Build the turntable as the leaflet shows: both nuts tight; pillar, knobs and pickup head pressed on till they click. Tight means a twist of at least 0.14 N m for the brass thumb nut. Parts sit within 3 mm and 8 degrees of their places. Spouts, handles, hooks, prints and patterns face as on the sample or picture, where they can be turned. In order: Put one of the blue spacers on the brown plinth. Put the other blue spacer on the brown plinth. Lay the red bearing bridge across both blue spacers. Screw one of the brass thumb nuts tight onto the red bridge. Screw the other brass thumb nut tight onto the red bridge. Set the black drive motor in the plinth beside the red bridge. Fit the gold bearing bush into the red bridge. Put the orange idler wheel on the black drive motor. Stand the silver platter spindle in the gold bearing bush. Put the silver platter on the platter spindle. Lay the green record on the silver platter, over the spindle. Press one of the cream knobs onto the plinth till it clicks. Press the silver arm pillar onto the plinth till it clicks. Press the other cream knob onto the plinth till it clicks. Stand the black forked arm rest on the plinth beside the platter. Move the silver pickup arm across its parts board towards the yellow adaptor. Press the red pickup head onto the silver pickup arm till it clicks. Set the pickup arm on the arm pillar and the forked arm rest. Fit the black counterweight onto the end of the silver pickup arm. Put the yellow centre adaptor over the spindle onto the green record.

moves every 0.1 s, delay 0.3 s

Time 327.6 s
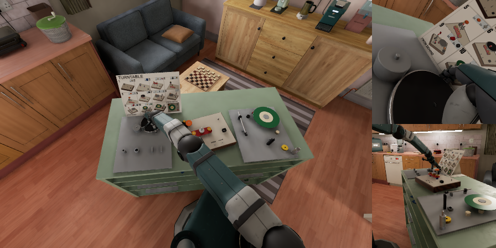C558 R439725392496600499447499585096t515472613i522621614m504621615e504631306 E532558

R500503499
R500502499
R500501499t499505502i499485506
hold
R501500500
hold
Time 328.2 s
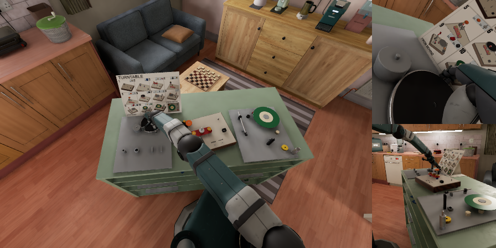C559 R439725391497600499447499585096t515473614i522621614m504622615e504630306 E532558

hold
hold
R500500499
R500499499t498504502i500484507m500490503
R500498500
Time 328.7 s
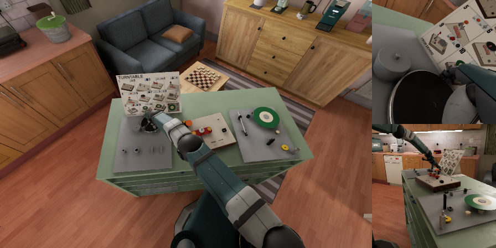C559 R440725391497600499447499585096t515473614i521622614m504622615e504629306 E532558

R500496500
R500495500
R500494500
hold
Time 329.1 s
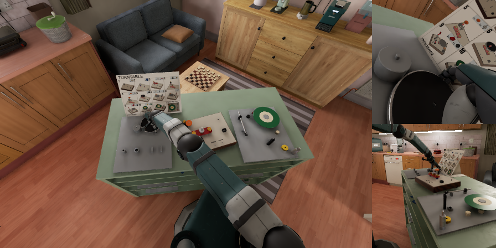C559 R440724391497600499447499585096t515471613i522619615m504620616e504628306 E532558

R500497500t500506503i499489504m500495501
Rt502518508i499491503m500496501
Rt502518508i499494503m500498502
hold
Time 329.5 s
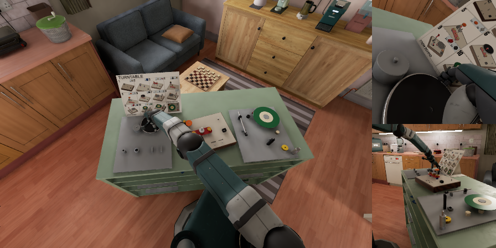C558 R440722391497600498447500585096t514473614i522610619m504613618e503627306 E532558

Rt499507503i500501499m500504498
Rt501493496i500512493m500512493
Rt501485490i500517489m500516491
Rt503484487i500517488m500514491
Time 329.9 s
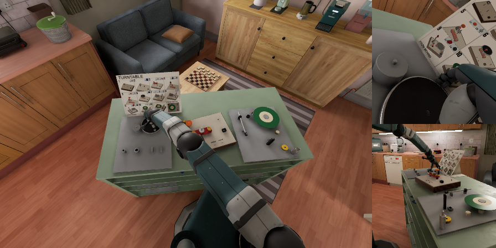C558 R439721391497600498447500585096t515480618i521610620m504613619e503626306 E532558

Rt499488487
Rt499495493
Rt499499499
hold
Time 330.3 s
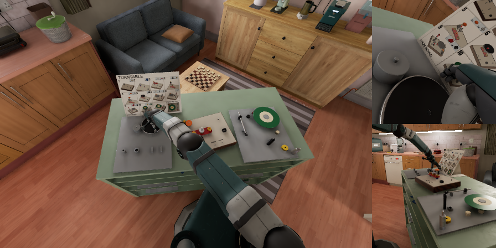C559 R440723391497600498447500585096t516464607i521628608m504629609e503627306 E532558

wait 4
R501502499
R502504498
R501506499
R500505500
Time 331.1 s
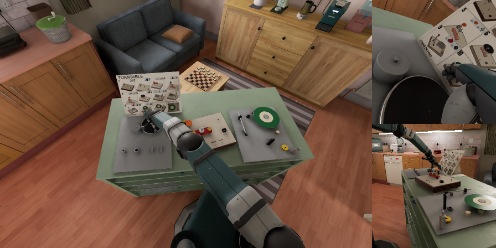C559 R440723391497600499447499585096t515463606i521630607m504630608e503627306 E532558

R500504500
R500503500
R499502501
R499502502t501501501
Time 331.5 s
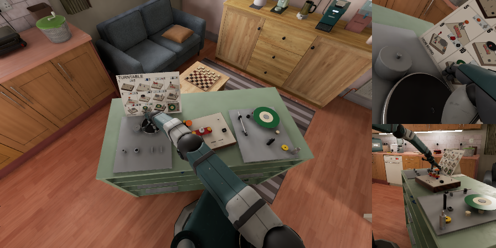C559 R440725391497600499447499585096t515463606i521630607m504630608e504629306 E532558

hold
hold
hold
hold
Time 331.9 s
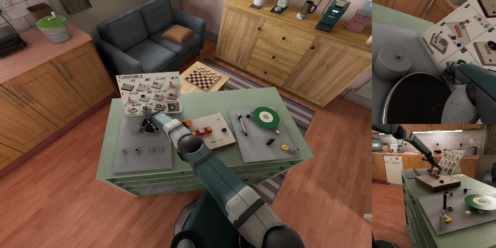C558 R440725391497600498447500585096t515463606i521630607m504630608e504631306 E532558

Ri500495505m500495505
hold
Rm500495504
Ri500495504m500494504
Ri500495504m500494504
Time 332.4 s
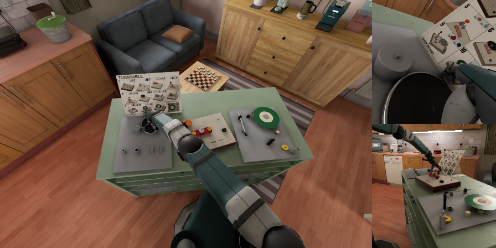C559 R440725391497600498447500585096t516463606i521627609m504628610e504631306 E532558

Ri500495504m500495504
Ri500495504m500494504
Ri500495504m500494504
R501503499500500500500i500494504m500493504
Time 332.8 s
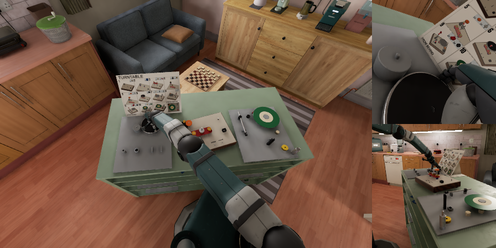C558 R439725391497600499447499585096t516463606i521621614m504624615e504631306 E532558

Ri500493504m500493504
Ri500493504m500492504
Ri500493504m500492504
R501504498i500498500m500492504
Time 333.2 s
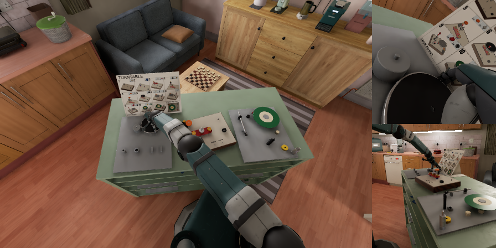C558 R439725392496600500447498585096t516463606i521615619m504622617e504630306 E532558

Ri500499500m500492504
Rm500491504
hold
Rm500490504
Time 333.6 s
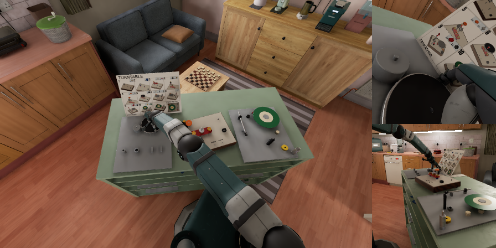C558 R439724392496600501447497585096t516463606i521614620m504620619e504630306 E532558

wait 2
Rm499490504
hold
Ri500498501m499494501
Rt499504503i500494502m499493501
hold
Rm500492502
Rt500504503
hold
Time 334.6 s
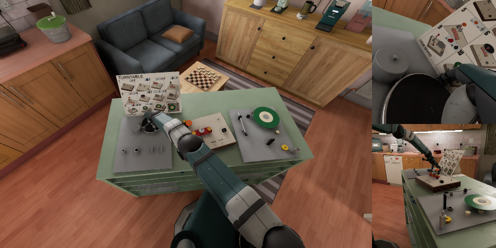C558 R439724392495600501447497585096t515464606i521613620m504619620e504630306 E532558

R501506497
hold
R501507497
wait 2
R501508496
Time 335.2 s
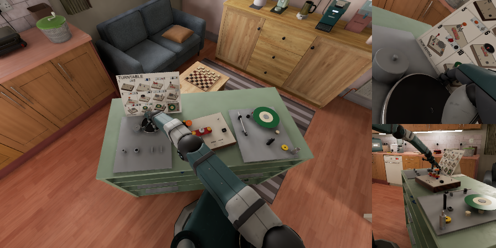C558 R439724392495600501447497585096t515464607i521612620m505618620e504630306 E532558

hold
hold
Rt501503502i499496502m499493503
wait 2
Rt500501501i500498501m500496501
R501507496t499500500i501500500m501500500
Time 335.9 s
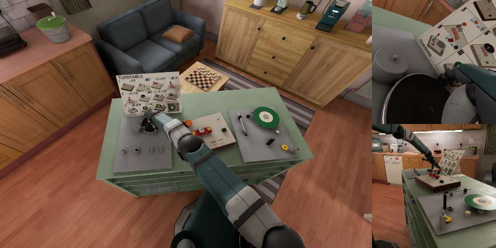C558 R439724393495600501447497585096t516464607i521613620m505617620e504630306 E532558

R502505495i501502498m500502498
R503504494i500504497m500504497
R502503494i500513489m500511490
R502502494i500516486m500509490
Ri500514487m499509490
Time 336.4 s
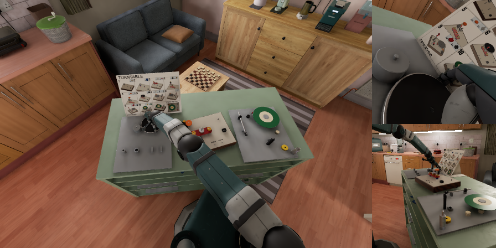C558 R440725392496600500447497585096t515464606i522615619m505621618e504628306 E532558

Ri500505495m499503497
Ri500500501
Rm500499502
hold
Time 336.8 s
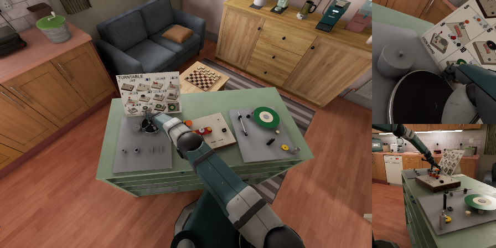C559 R440725390496600499447499585096t515464606i521631605m504631607e503627306 E532558

R500500500502500501500
R500500501503500502500
R499499502502500502500
R499499503501500501500
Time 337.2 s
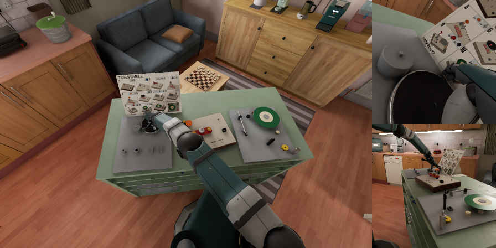C559 R440725390496600499447499585096t515464606i521630607m504631608e503626306 E532558

R498500504
R498500504
R498501503
R499501503
